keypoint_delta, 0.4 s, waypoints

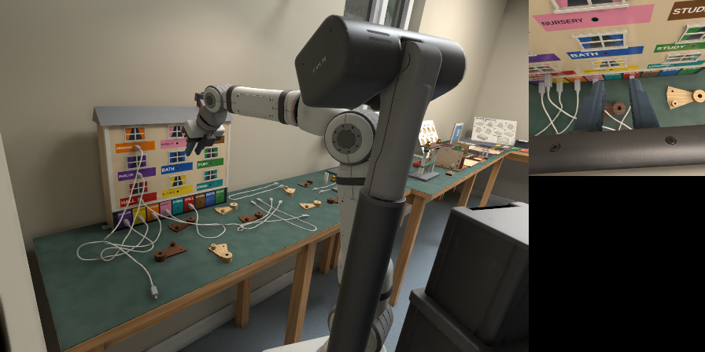R -204 233 873, -42 78 46, 74 0 68, 24. Base. Camera 1246, 3 32 95, 100 -9 0

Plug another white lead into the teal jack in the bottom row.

R601569603515514488516514487 B500500500
